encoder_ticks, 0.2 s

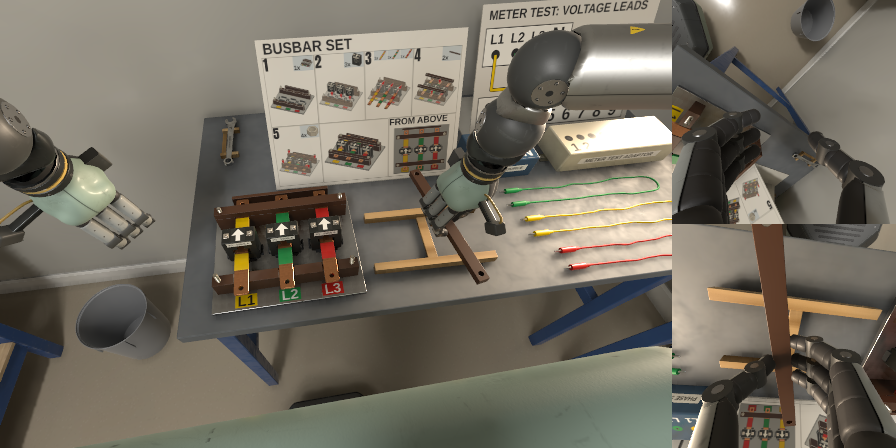R joints 114 58 -120 127 -71 0 58, 443 -270 84, 10 3 -99, -17 99 1, 14, tips 0 -18 144, 23 14 147, 0 14 146, -23 14 147. L joints 122 59 -111 133 -80 -3 21, 477 278 175, 33 4 -94, 72 63 28, 54, tips 0 37 145, 23 -35 147, 0 -35 147, -23 -35 147. Torso joints 727. Base. Head -9 56. Camera 124 -12 592, 55 -9 -83, -16 -99 0
3346,2703,686,3496,1238,2045,2704,14,0,-18,144,23,14,147,0,14,146,-23,14,147,3432,2721,783,3557,1135,2011,2292,54,0,37,145,23,-35,147,0,-35,147,-23,-35,147,727,0,0,2048,1946,2684

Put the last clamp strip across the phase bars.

3358,2641,729,3523,1233,2088,2650,0,0,2,135,23,2,142,0,3,142,-23,3,143,3432,2721,783,3556,1136,2011,2291,54,0,37,145,23,-35,146,0,-35,146,-23,-35,146,728,0,0,2048,1948,2684
